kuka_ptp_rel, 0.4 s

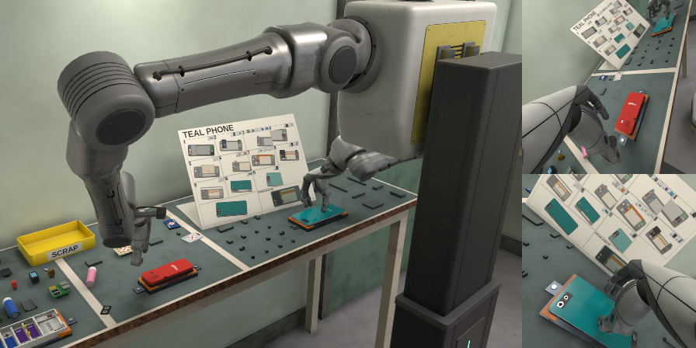R joints 15 44 -73 121 -8 -78 86, 416 -157 40, -6 0 -100, 100 -5 -6, 47, tips 13 19 134, 25 82 135, 7 83 135, -11 43 72. L joints 7 90 -64 107 -22 5 80, 396 445 96, -1 0 -100, -77 64 1, 20, tips 15 -25 122, 17 -76 124, 7 -47 80, -11 -43 71. Torso joints 899. Base. Camera -518 901 697, 69 -62 -37, -66 -75 2

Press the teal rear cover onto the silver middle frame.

R: PTP_REL {A1 -0.02, A2 0.01, A3 0.01, A4 -0.25, A5 -0.01, A6 0.25, A7 0.02}
R: GRIP(47.1)
